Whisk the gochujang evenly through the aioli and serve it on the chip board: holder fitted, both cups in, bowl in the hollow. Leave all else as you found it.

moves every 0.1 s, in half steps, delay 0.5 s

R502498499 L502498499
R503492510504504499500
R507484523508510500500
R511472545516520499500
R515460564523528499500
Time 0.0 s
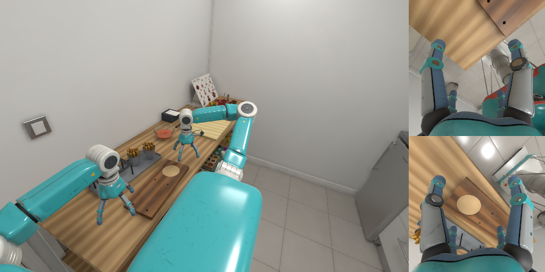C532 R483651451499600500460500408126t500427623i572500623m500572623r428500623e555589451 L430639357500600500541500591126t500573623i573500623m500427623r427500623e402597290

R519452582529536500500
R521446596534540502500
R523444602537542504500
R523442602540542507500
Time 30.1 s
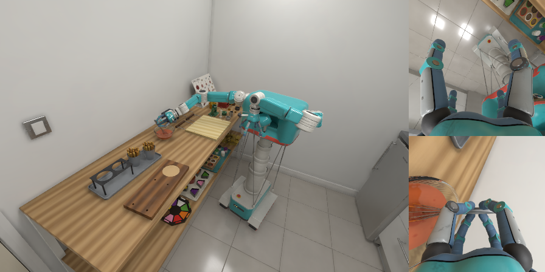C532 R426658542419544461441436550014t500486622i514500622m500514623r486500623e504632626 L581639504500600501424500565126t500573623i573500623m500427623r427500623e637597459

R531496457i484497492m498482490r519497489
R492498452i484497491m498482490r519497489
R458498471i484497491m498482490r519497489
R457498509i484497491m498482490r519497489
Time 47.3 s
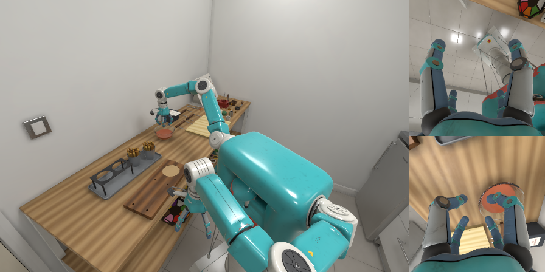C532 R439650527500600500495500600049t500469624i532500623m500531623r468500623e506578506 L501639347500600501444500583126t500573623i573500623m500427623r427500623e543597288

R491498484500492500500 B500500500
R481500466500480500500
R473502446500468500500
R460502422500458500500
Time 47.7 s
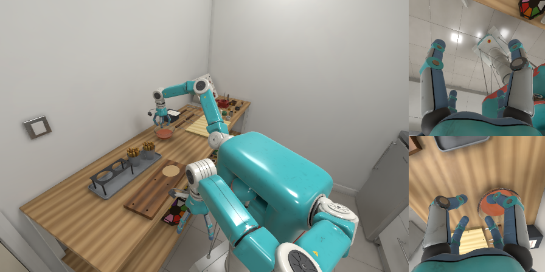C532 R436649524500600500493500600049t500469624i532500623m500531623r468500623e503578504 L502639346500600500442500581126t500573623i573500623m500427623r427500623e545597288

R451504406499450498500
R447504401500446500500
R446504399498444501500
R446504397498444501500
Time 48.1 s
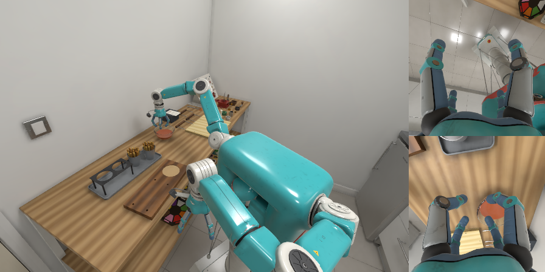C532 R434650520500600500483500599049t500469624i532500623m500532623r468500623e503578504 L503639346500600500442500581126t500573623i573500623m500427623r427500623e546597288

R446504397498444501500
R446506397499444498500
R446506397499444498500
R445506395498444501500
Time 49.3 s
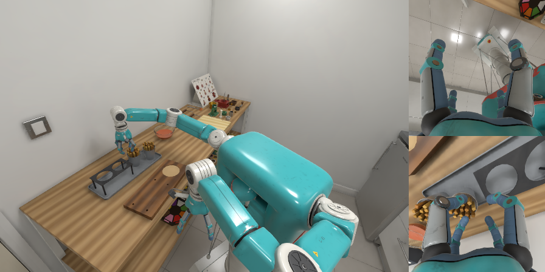C532 R398653453500600500401500514049t500469624i532500623m500532623r468500623e461617490 L502639345500600501442500581126t500573623i573500623m500427623r427500623e545597288

R492498486
R499496496500498500500
hold
hold
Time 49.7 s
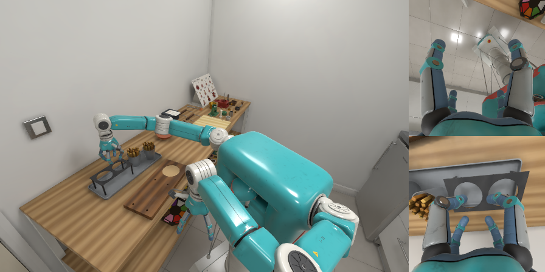C532 R390654435501600500402501482049t500469624i532500623m500532623r468500623e451618469 L502639345500600501442500581126t500573623i573500623m500427623r427500623e545597288

hold
hold
hold
R503496503
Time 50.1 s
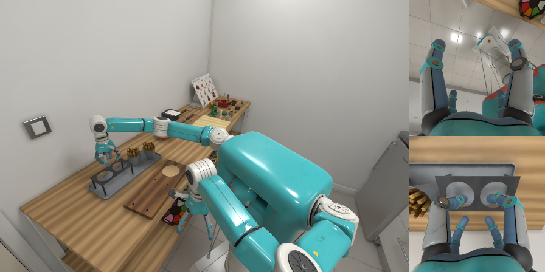C532 R387654431500600500404500473049t500469624i532500623m500532623r468500623e449618463 L502639345500600501442500581126t500573623i573500623m500427623r427500623e545597288

hold
hold
hold
Rt500495501i504500502m500504501r496500501
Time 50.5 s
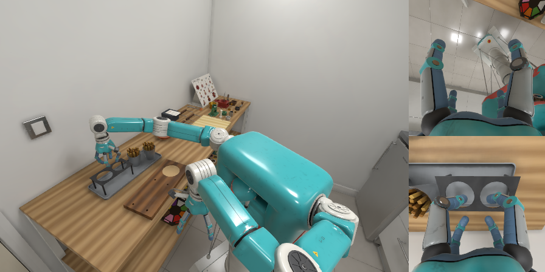C532 R387654431500600500404500473049t500469624i532500623m500532623r468500623e449618463 L502639345500600501442500581126t500573623i573500623m500427623r427500623e545597288

Rt500476502i524500503m500524502r476500502
Rt500452495i551500494m500551494r449500494
Rt500437479i559500484m500559484r441500484
Rt500453479i549500478m500550478r449500476
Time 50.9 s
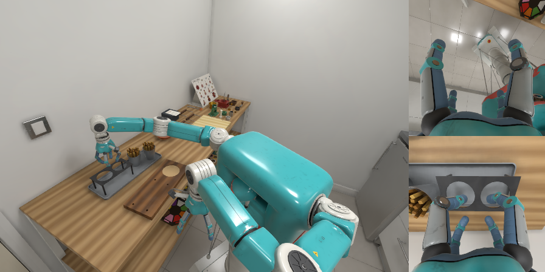C532 R387654431500600500404500473049t500469624i532500623m500532623r468500623e449618463 L502639345500600501442500581126t500573623i573500623m500427623r427500623e545597288

Rt500472480i530500479m500530479r470500479
Rt500488488i517500484m500517485r484500485
Rm500509491r492500492
hold
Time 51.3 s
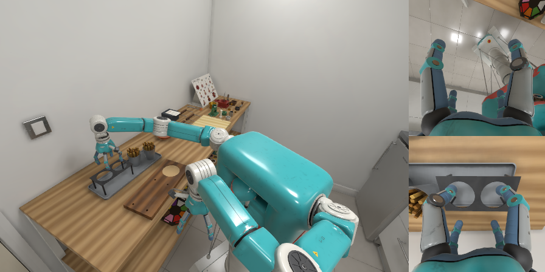C532 R387654431500600500404500473091t500447626i552500626m500551626r448500626e449618463 L502639345500600501442500581126t500573623i573500623m500427623r427500623e545597288

hold
R502522499t500504504i495500505m500495505r505500505
R501548498t500511509m500495505r505500505
R501566498t500510509i494500506r509500508
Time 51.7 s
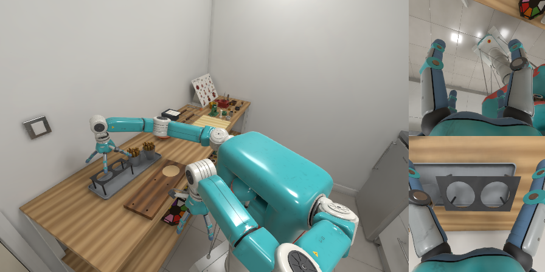C532 R387654431500600500404500473126t500397602i601500603m500600605r397500602e449618463 L502639345500600501442500581126t500573623i573500623m500427623r427500623e545597288

R501570498499500502500t500502501i502500498m500502497r498500497
R502558499t500490491i502500498m500502498r497500497
R502540501t500490491r496500496
R502518501t500499497i500500499m500497501r502500500
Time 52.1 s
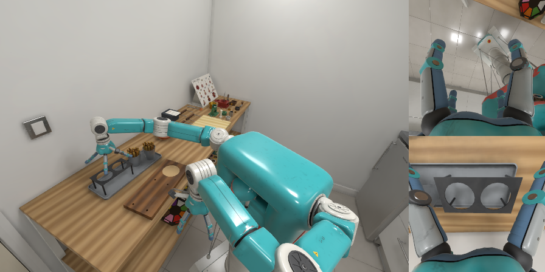C532 R387658431500600500404500473126t500398602i601500603m500601604r399500604e449619464 L502639345500600501442499581126t500573623i573500623m500427623r427500623e545597288

Rt500502500i498500501r502500501
R501498502t500503501i497500503r501500500
Rt500504502i497500502r499500498
Rt500503502i494500505m500507493r492500493
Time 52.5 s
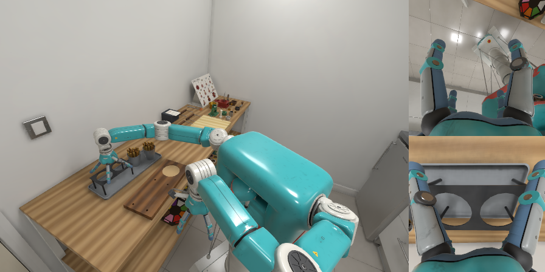C532 R387672430500600500404500473126t500403607i598500606m500597608r404500609e450626466 L502639345500600501442500581126t500573623i573500623m500427623r427500623e545597288

Rt500503503i498500501m500511490r489500490
Rt500510508i491500505m500502497r499500497
Rt500512509i490500506m500499499r504500502
Rt500513509i490500507m500496502r508500505
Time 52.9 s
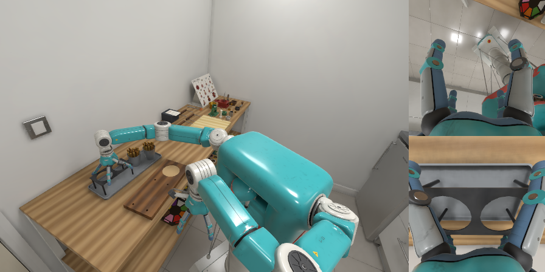C532 R387673430499600500404499473126t500403606i597500608m500592612r408500613e450627466 L502639345500600501442500581126t500573623i573500623m500427623r427500623e545597288

Rt500512508i488500508m500500499r511500507
Rt500511506i488500507m500502497r511500507
Rt500510505i487500506m500503496r511500507
Rt500506502i494500503m500503496r512500508
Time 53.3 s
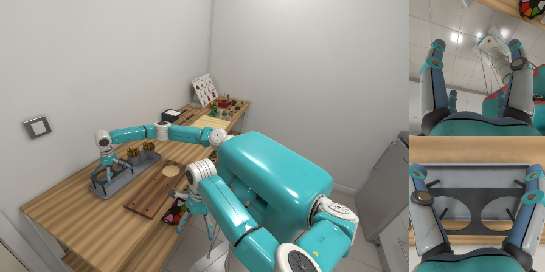C532 R387674430499600500404499473126t500410612i590500612m500595609r404500608e450627466 L502639345500600501442500581126t500573623i573500623m500427623r427500623e545597288

Rt500494497i502500499m500503496r499500499
Rt500498499i494500502m500509492r507500503
Rt500507502i481500505m500501499r517500506
Rt500517505i470500507m500492505r528500509
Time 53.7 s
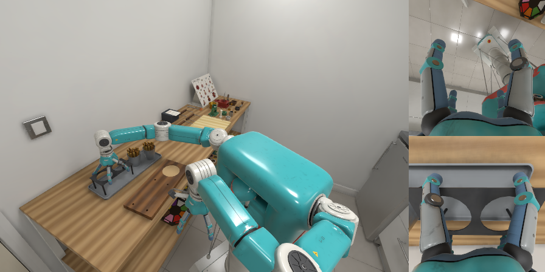C532 R387674430499600500404499473126t500423621i579500620m500590614r414500615e450627466 L502639345500600501442500581126t500573623i573500623m500427623r427500623e545597288

Rm500490507r526500508
Ri481500504r527500508
Ri483500504r525500508
Ri484500503m499494504
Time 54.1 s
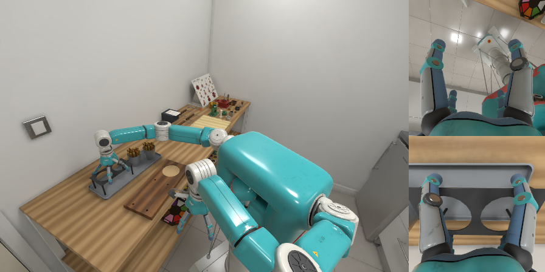C532 R387673430499600500404499473126t500424621i574500622m500593612r418500617e450627466 L502639345500600501442500581126t500573623i573500623m500427623r427500623e545597288

Rm499494504
R501486502m499494504
R501462502t499512503m498494504
R502448501m498495504
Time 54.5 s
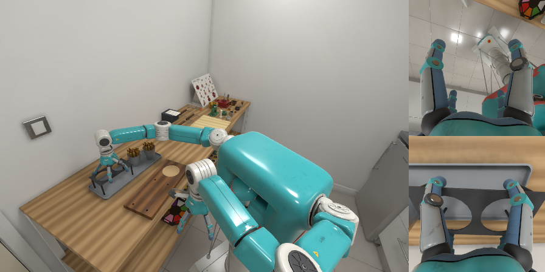C532 R387673430499600499404499473126t500429622i565500625m500590613r421500618e450627467 L502639345500600501442500581126t500573623i573500623m500427623r427500623e545597288

R502448499t500516504i479500501m500489505r528500507
R501464502t500513503i481500499m500487505r520500504
R502484501t500511501i484500498m500487504r516500503
R502494501t500485496i527500496m500498499r481500496
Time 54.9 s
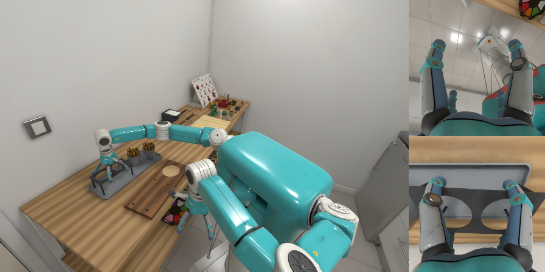C532 R387671430499600499404499473126t500429623i563500625m500588615r422500619e450626467 L502639345500600501442500581126t500573623i573500623m500427623r427500623e545597288

Rm500498499
Rm500500499
Rt500493498
hold
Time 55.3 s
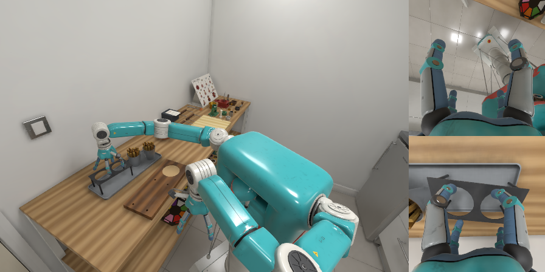C532 R387663430499600500404499473117t500446627i542500627m500577622r450500627e450622465 L502639345500600501442500581126t500573623i573500623m500427623r427500623e545597288

hold
Rt500499500
R501498502500502500500t500498500i503500500m500503500r497500500
R499506502500508500500t500490495i512500495m500511495r489500495
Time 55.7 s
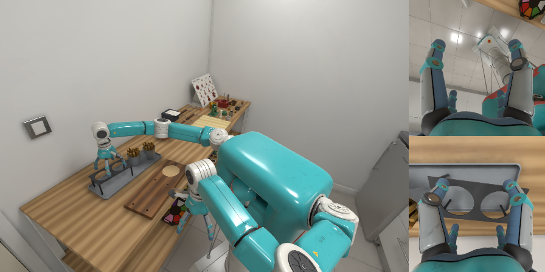C532 R387662430499600500404499473124t500432623i566500624m500569623r433500624e450622465 L502639345500600501442500581126t500573623i573500623m500427623r427500623e545597288

R497512503500514500500t500482490i519500490m500519490r481500490
R495514504500514500500t500478486i523500486m500523486r477500486
R495516504500514500500t500484488
R497518503t500491493
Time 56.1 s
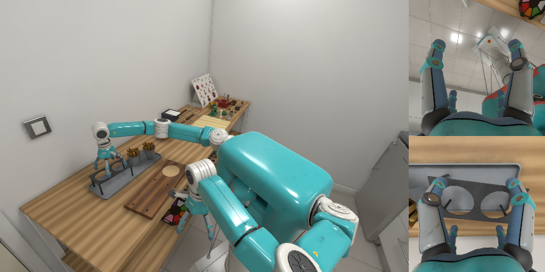C532 R387662430499600500404499473126t500430623i569500624m500569623r431500623e450622465 L502639345500600501442500581126t500573623i573500623m500427623r427500623e545597288

R499520502500504500500
R501520502
R502520501i501500499
R502518499
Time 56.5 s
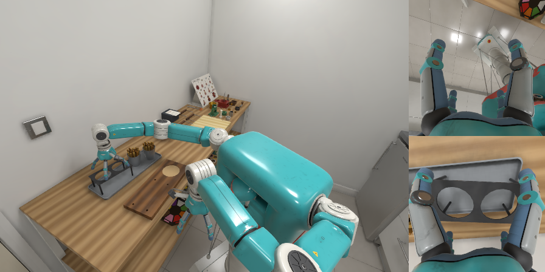C532 R386666431500600500402500482126t500411612i588500614m500589614r411500614e450623465 L502639345500600501442500581126t500573623i573500623m500427623r427500623e545597288

R502516499
R502510501
hold
hold
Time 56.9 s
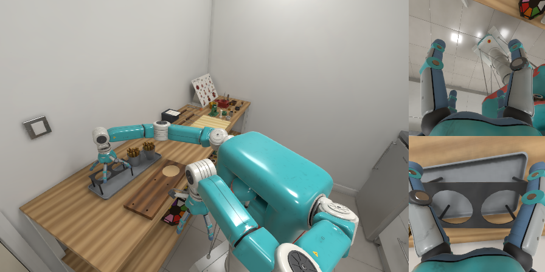C532 R386671431500600500401500486126t500405608i595500609m500595609r405500609e449625464 L502639345500600501442500581126t500573623i573500623m500427623r427500623e545597288

hold
hold
hold
R500494500
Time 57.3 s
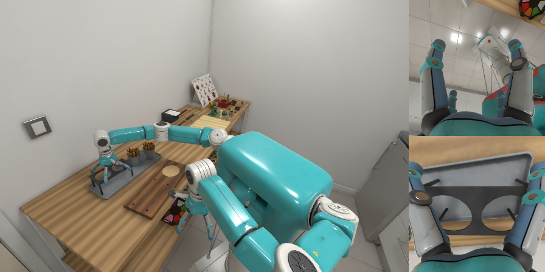C532 R386674431500600500401500486126t500405608i595500609m500595609r405500609e450627465 L502639345500600501442500581126t500573623i573500623m500427623r427500623e545597288

hold
hold
Rt500499499
Rt500507506i491500506m500492505r509500506
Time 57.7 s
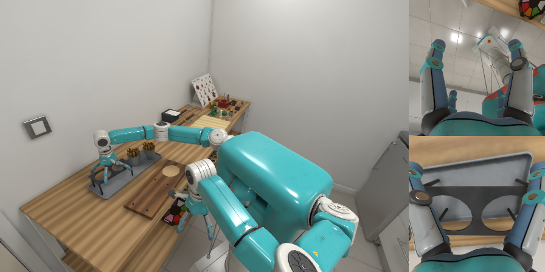C532 R386674431500600500401500486126t500405608i595500609m500595609r405500609e450627465 L502639345500600501442500581126t500573623i573500623m500427623r427500623e545597288

Rt500510508i488500508m500489507r512500508
Ri488500508m500489508
Rt500514509i491500506m500490506r509500506
Rt500513508i487500508m500487508r513500508
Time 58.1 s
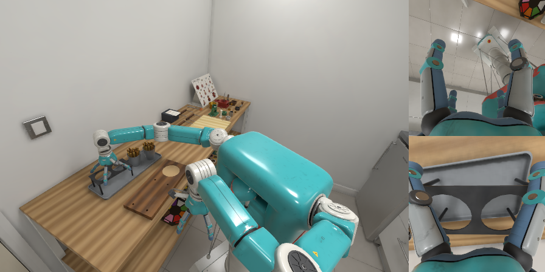C532 R386674431500600500401500486126t500405608i595500609m500595609r405500609e450627464 L502639345500600501442500581126t500573623i573500623m500427623r427500623e545597288

Rt500512507i488500507m500486507r512500507
Rt500508503i500500499m500494503r501500500
Rt500503501i491500504m500492503r510500504
Rt500509503i479500507m500482506r521500507
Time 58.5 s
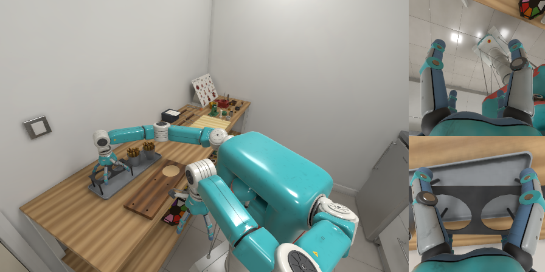C532 R386674431500600500401500486126t500413614i586500615m500586615r414500615e450627464 L502639345500600501442500581126t500573623i573500623m500427623r427500623e545597288

Rt500515504i470500508m500473507r531500508
Rr528500508
Rt500515505i474500507r526500507
hold
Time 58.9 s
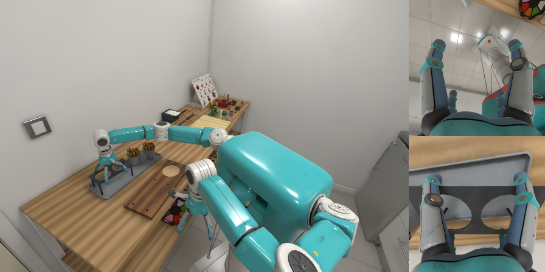C532 R386673431500600500401500486126t500423621i580500619m500579620r420500619e450627464 L502639345500600501442500581126t500573623i573500623m500427623r427500623e545597288

hold
hold
hold
R500496500
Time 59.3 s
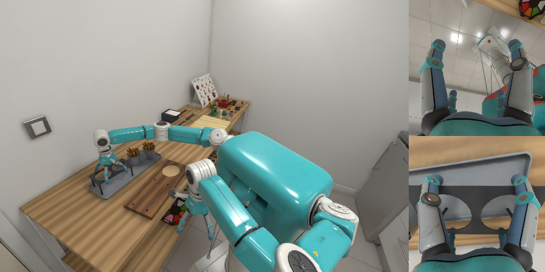C532 R386673431500600500401500486126t500425621i576500620m500575620r424500621e450627464 L502639345500600501442500581126t500573623i573500623m500427623r427500623e545597288

R500476500
R502452501i475499507m500477507r525499507
R502442501i475499507r524499507
R502448499i475499507r524499507
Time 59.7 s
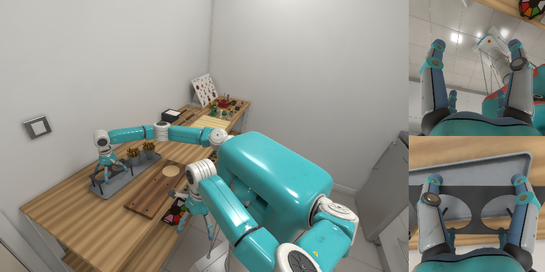C532 R386673431500600500401500486126t500424621i576500620m500575620r424500621e450627464 L502639345500600501442500581126t500573623i573500623m500427623r427500623e545597288

R500468500i475499507r525499507
Ri475498507r525498507
R502496501i476498507r525498507
Ri476498507r525498507
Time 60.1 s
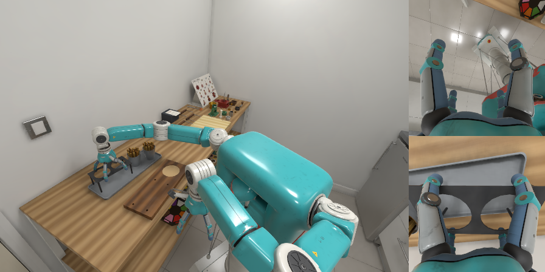C532 R386668431500600500401500486126t500424621i576500620m500575620r424500621e449625464 L502639345500600501442500581126t500573623i573500623m500427623r427500623e545597288

Ri475498507r525498507
R504496499i475498507r524498507
R519496492500498500500i475498507r524498507
R540496486500496500500i475498507r524498507
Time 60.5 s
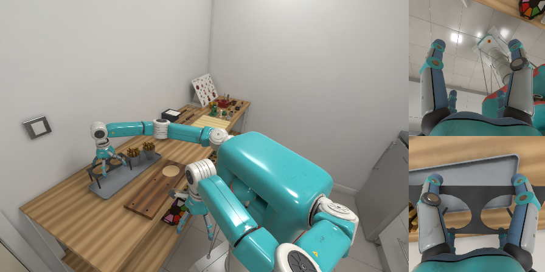C532 R385663431500600500401500486126t500424621i576500620m500576621r424500621e449622463 L502639345500600501442500581126t500573623i573500623m500427623r427500623e545597288

R562496477500492500500t500516505i475498507r524498507
R579496470500490500500i475498507r524498507
R590498464500490500500i475497507r524497507
R593498463499490498500i475497507r524497507
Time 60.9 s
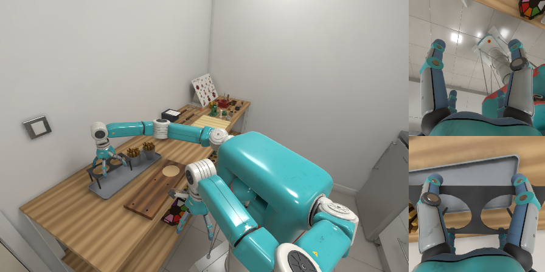C532 R386663430500600500401500486126t500424621i576500620m500576621r424500621e449622463 L502639345500600501442500581126t500573623i573500623m500427623r427500623e545597288

R593498463501488498500i475497507r525497507
R593496461501488498500i475497507r525497507
R595498461499488498500i475497507r524497507
R593498463500488500500i475497507r524497507
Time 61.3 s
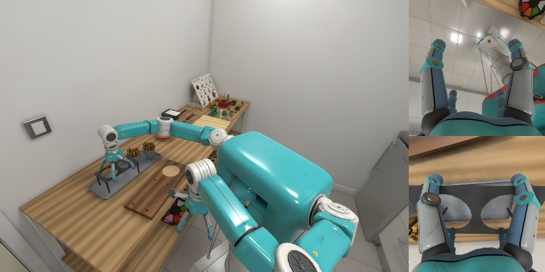C532 R398663426500600500402500480126t500424621i576500620m500576621r424500621e452623472 L502639345500600501442500581126t500573623i573500623m500427623r427500623e545597288

R588496465499490498500i475497507r524497507
R578496468499490498500i475497507r524497507
R559498476499492498500i475497507r524497507
R541498483i475497507m500477506r524497506
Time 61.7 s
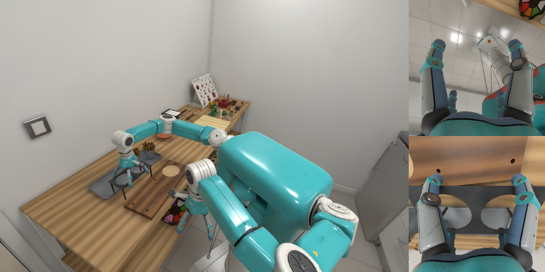C532 R419664417501600501404501472126t500424621i576500620m500576621r424500621e454623478 L502639345500600501442500581126t500573623i573500623m500427623r427500623e545597288

R520496492500498500500i475496507r524496506
Ri475496507r524496506
Ri475496507m500478506r524496506
Ri475496507r524496506
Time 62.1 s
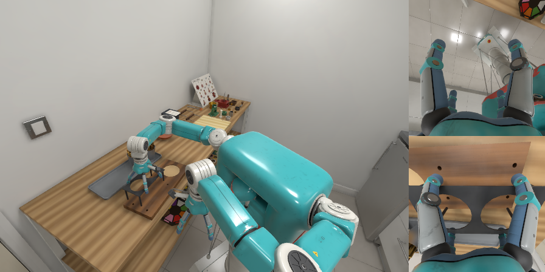C532 R439664409501600501407501464126t500424621i576500620m500576621r424500621e454623478 L502639345500600501442500581126t500573623i573500623m500427623r427500623e545597288

Ri475496507r524496506
Ri475496507r524496507
Ri475496507r524496507
Ri475496507r524496507
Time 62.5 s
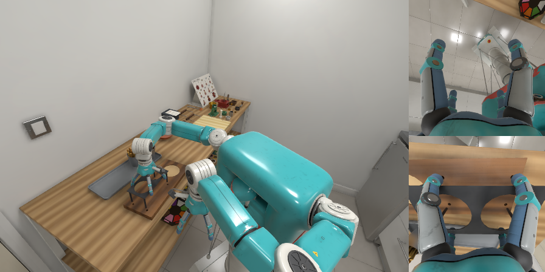C532 R443664408501600501407502462126t500424621i576500620m500575621r425500620e454624477 L502639345500600501442500581126t500573623i573500623m500427623r427500623e545597288

R502498501t500516505i475496507r524496507
R502514499i475496507r524496507
R501528498i475496507r524496507
R504530499499498498500i475495507r524495507
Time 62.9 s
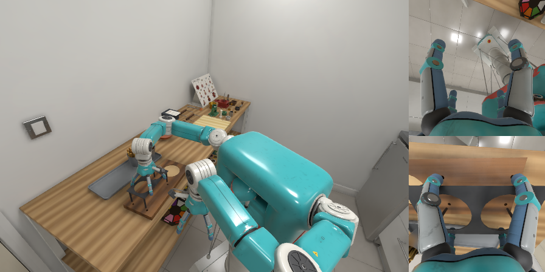C532 R443664408501600501407502462126t500424621i576500620m500575621r425500620e454624477 L502639345500600501442500581126t500573623i573500623m500427623r427500623e545597288

R504526501i475495507r524495507
R502526501500500500500i475495507r524495507
R502534501t500517505i476495507r525495507
Rt500514504i474500507m500474507r527500507
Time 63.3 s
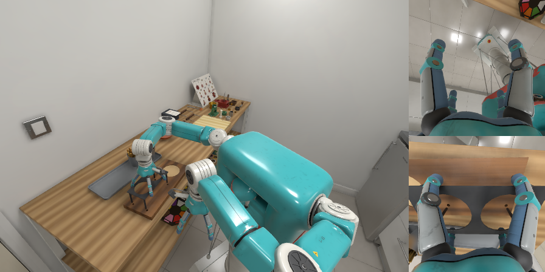C532 R443667407501600501407502462126t500425621i576500620m500575621r424500620e454624477 L502639345500600501442500581126t500573623i573500623m500427623r427500623e545597288

R501532504
hold
hold
hold
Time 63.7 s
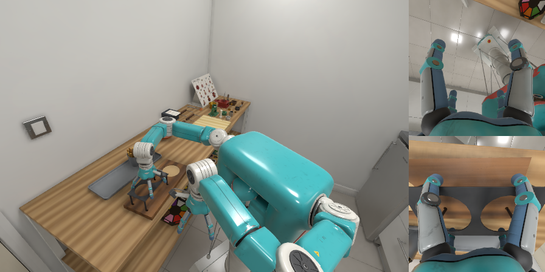C532 R443670407500600499408500462126t500425621i576500620m500576620r424500620e454626478 L503639345500600501442499581126t500573623i573500623m500427623r427500623e545597288

hold
hold
hold
hold
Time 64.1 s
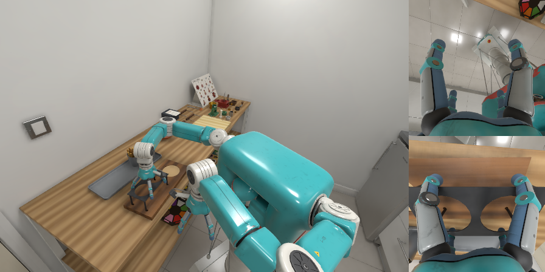C532 R443670407500600499408499462126t500425620i576500620m500575620r424500620e454626478 L503639345500600501442499581126t500573623i573500623m500427623r427500623e545597288

hold
hold
hold
hold
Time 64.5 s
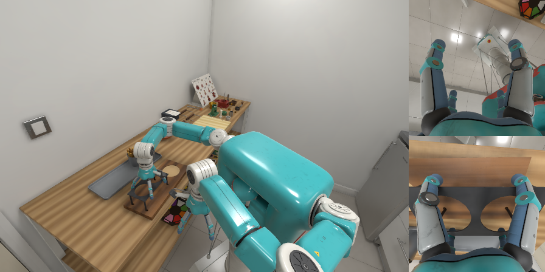C532 R443670407500600499408499462126t500425620i576500620m500575620r425500620e454626478 L503639345500600501442499581126t500573623i573500623m500427623r427500623e545597288

hold
hold
hold
hold
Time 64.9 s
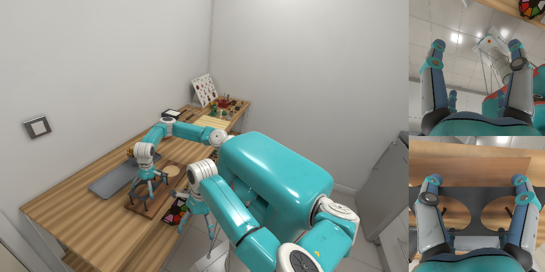C532 R443670407500600499407499462126t500425620i576500620m500575620r425500620e454626478 L503639345500600501442499581126t500573623i573500623m500427623r427500623e545597288

hold
hold
hold
hold
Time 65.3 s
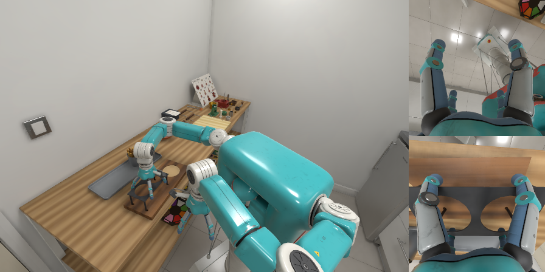C532 R443670407500600499407499462126t500424620i576500620m500575620r425500620e454626478 L503639345500600501442499581126t500573623i573500623m500427623r427500623e545597288

hold
hold
hold
hold
